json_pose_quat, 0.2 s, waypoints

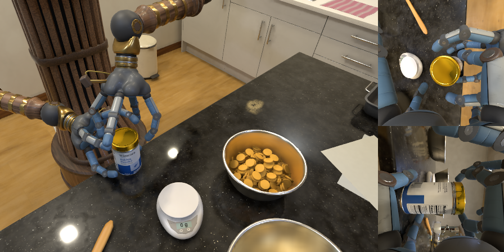R 740 -188 81, 94 34 -2, 25 -66 71, 148, tips 0 -83 179, 84 0 179, 0 84 179, -84 0 179. L 753 -180 142, 35 -36 -87, -72 -70 0, 110, tips 0 65 179, 146 0 157, 0 -65 179, -146 0 157. Camera 1254 -417 672, -53 51 -68, 66 75 4
{"right": {"position": [0.740, -0.188, 0.081], "rotation": [0.151, 0.601, 0.382, 0.685], "gripper": 0.148, "thumb": [0.000, -0.083, 0.179], "index": [0.084, 0.000, 0.179], "middle": [0.000, 0.084, 0.179], "ring": [-0.084, 0.000, 0.179]}, "left": {"position": [0.753, -0.180, 0.142], "rotation": [0.100, 0.890, -0.376, 0.239], "gripper": 0.110, "thumb": [0.000, 0.065, 0.179], "index": [0.146, 0.000, 0.157], "middle": [0.000, -0.065, 0.179], "ring": [-0.146, 0.000, 0.157]}}

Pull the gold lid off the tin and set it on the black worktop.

{"right": {"position": [0.749, -0.185, 0.079], "rotation": [0.152, 0.602, 0.382, 0.685], "gripper": 0.124, "thumb": [0.000, -0.068, 0.179], "index": [0.066, 0.000, 0.179], "middle": [0.000, 0.066, 0.179], "ring": [-0.066, 0.000, 0.179]}, "left": {"position": [0.754, -0.179, 0.130], "gripper": 0.107, "thumb": [0.000, 0.063, 0.179], "middle": [0.000, -0.063, 0.179]}}
